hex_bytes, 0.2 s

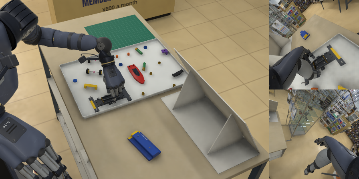R -189 542 341, 0 100 0, 91 0 -43, 96, tips 15 -12 123, 21 106 124, 4 106 125, -13 107 122, -28 104 102. L -99 986 969, 0 100 0, -43 0 91, 33, tips 15 -13 124, 15 -79 125, 6 -44 75, -10 -40 66, -21 -39 60. Base. Camera 1010, 0 70 71, 100 0 0

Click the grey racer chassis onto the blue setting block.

8008008008008008000008008008008008008008008008008008008008008008007FF80085E800800800A7D800800800800800800800800800800800800800800800800800800
